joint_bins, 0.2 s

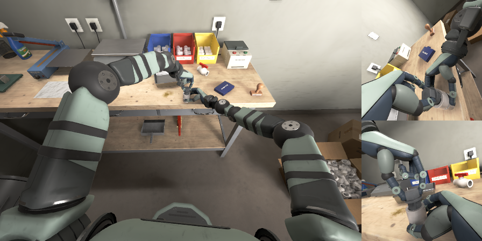R joints 85 21 58 61 -23 -8 -13, 674 21 930, 3 93 -38, 98 4 18, 33, tips 13 16 104, 18 61 105, 3 60 105, -11 57 102. L joints 118 1 28 56 3 -32 -43, 676 23 984, 5 0 -100, -69 73 -3, 10, tips 18 -24 104, 18 -55 105, 5 -38 53, -8 -36 47. Torso joints 701. Camera 130 6 1426, 61 5 -79, 8 -100 0

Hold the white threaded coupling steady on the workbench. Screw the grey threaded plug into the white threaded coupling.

128 128 128 128 128 128 128 55 128 128 128 128 128 128 128 128 128 128 128 128 128 128 128 128 128 128 128 0 128 128 128 128 128 128 128 128 128 128 128 128 128
